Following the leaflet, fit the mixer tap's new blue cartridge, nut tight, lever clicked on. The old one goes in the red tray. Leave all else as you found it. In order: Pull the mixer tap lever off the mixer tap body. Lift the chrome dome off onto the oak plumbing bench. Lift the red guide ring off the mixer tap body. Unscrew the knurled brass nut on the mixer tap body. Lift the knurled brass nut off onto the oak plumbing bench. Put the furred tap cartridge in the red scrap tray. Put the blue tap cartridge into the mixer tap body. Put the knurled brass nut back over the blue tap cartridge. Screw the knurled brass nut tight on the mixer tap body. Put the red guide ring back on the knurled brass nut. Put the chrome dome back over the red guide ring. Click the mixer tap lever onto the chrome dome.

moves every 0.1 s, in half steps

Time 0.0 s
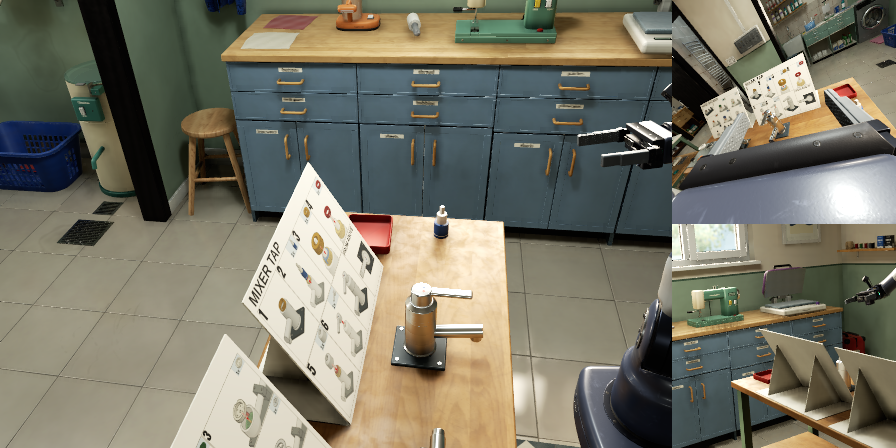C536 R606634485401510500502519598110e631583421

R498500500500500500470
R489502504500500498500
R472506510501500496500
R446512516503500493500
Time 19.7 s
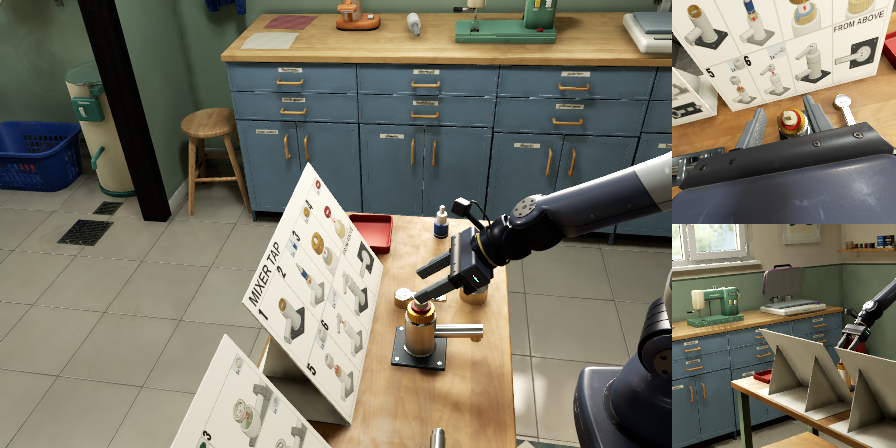C536 R526674443424563514517500599055e625581402

R498550498
R500542502500500502500
R501530504
R500516502
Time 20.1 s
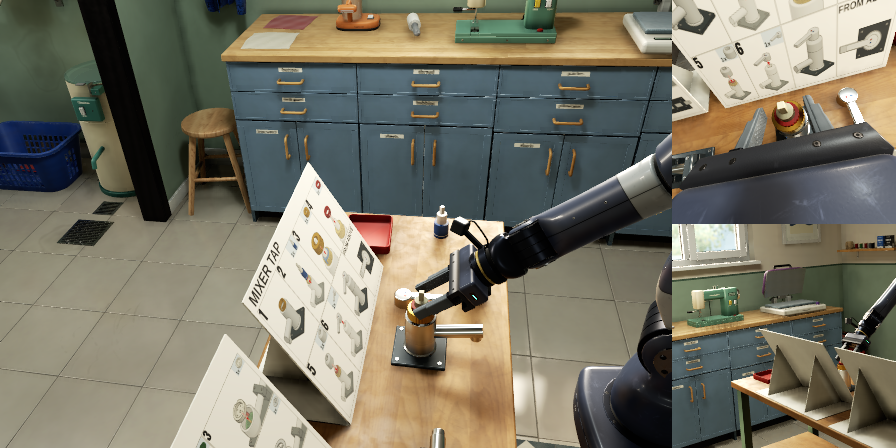C536 R526684442423563513517500599055e616582408

hold
hold
hold
R500500502
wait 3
R502502500
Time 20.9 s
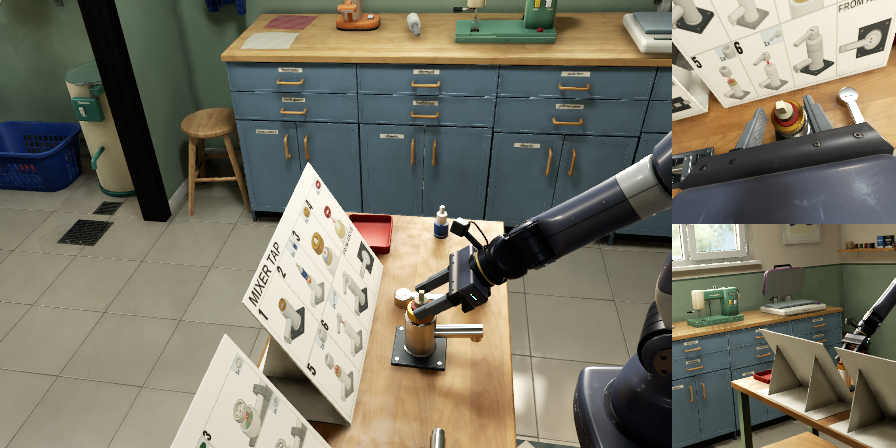C536 R526685443423563513516500599055e615582408

R502504500500502500460
R502502502500500500460
R502500500500500500460
R500500500500500500460
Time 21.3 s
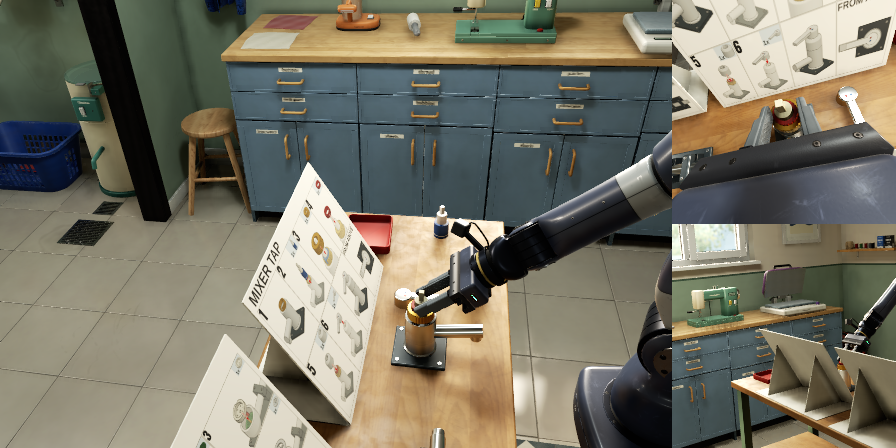C536 R526685443423563513517500599035e615582408

hold
hold
hold
hold
R500486502
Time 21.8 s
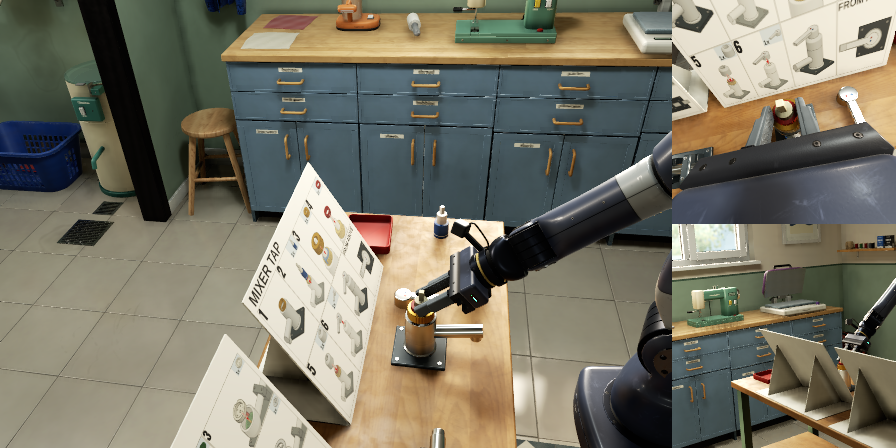C536 R526685442423563513517500599034e615582408

R502472500
R502458498500500498500
R502450500
R507448503
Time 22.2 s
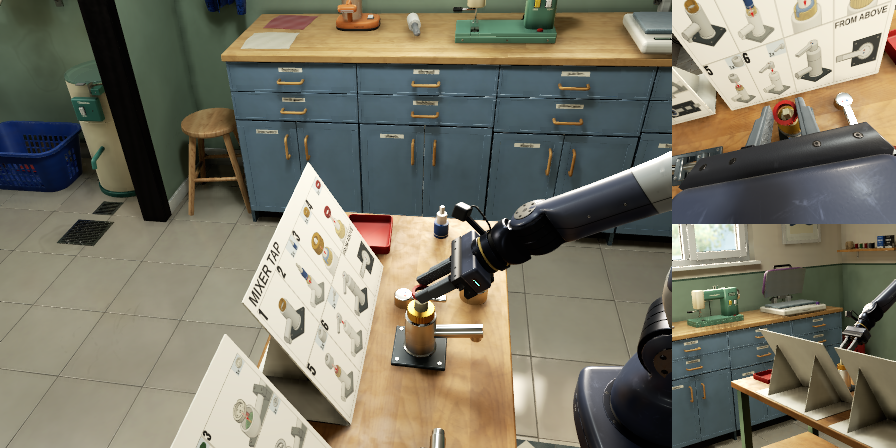C536 R526677442423563513517500599034e623581403

R516452509500498500500
R539468518500496500500
R562488530500494500500
R575516537500492500500
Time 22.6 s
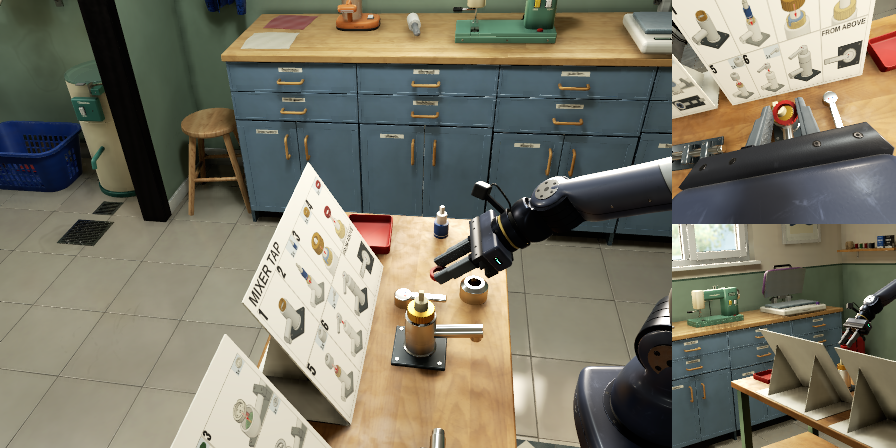C536 R534669446423562511514500599034e631582396

R577538537500492500500
R571562534500494500500
R557580529500494500500
R544594523
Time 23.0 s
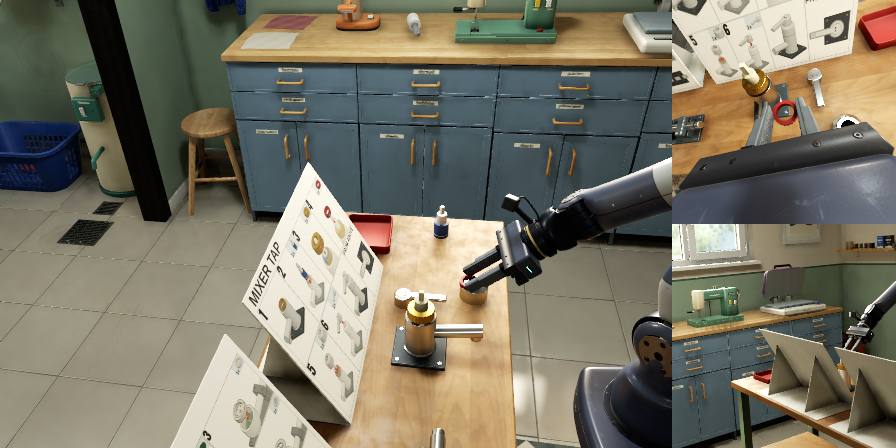C536 R550684454422563506508500600034e623581403

R530598518500496500500
R517600511
R508594507502500500500
R504576501
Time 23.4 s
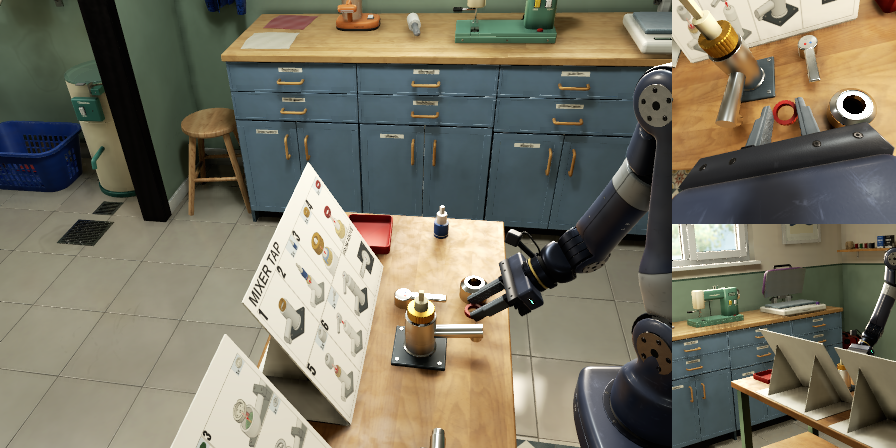C536 R554705456422563505506500600034e610586430

R502554502
R500534500
R500520500
R500508500
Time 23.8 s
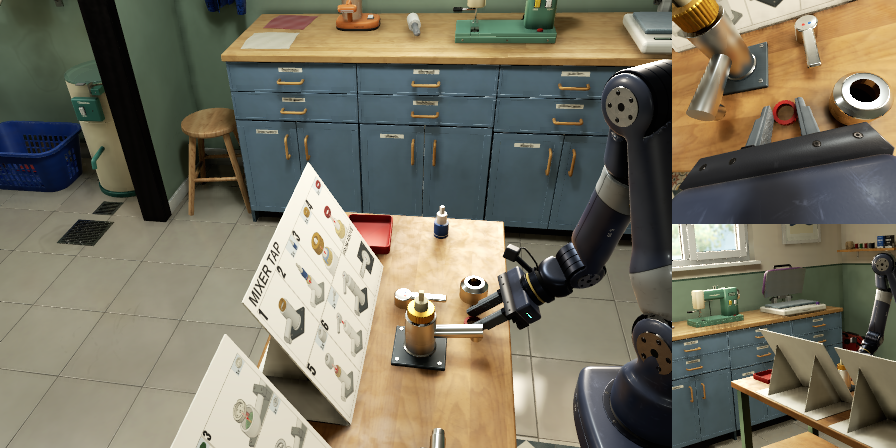C536 R554712456423563505506500600034e605591442

hold
hold
R500500500500500500513
hold
hold
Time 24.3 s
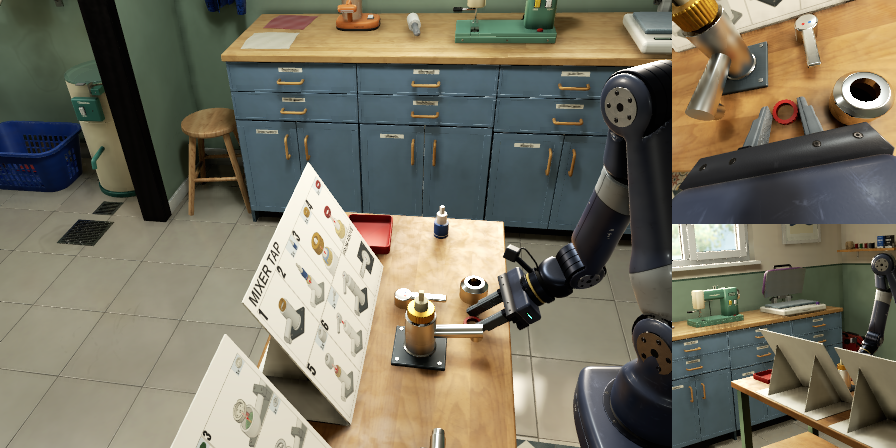C536 R554712456423563505506500600043e605592443

hold
hold
hold
R500482500
R500462498
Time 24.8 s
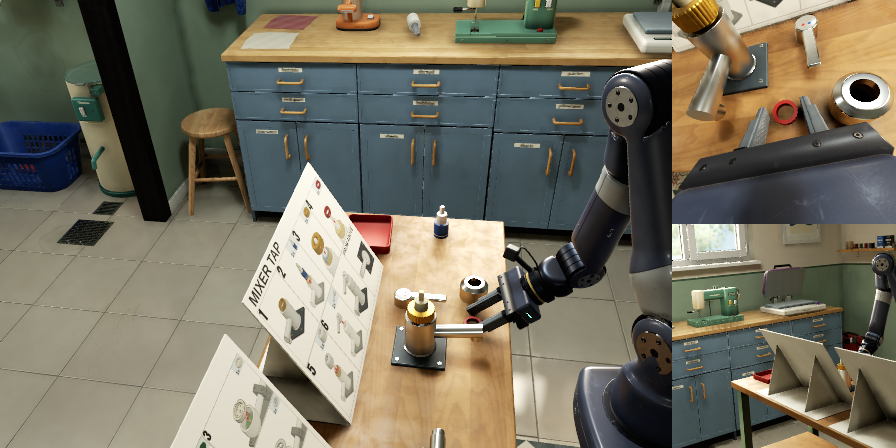C536 R554712456423563505506500600047e606591441

R499436496
R497420497499500496522
R493422495498500490500
R488436492497500486500
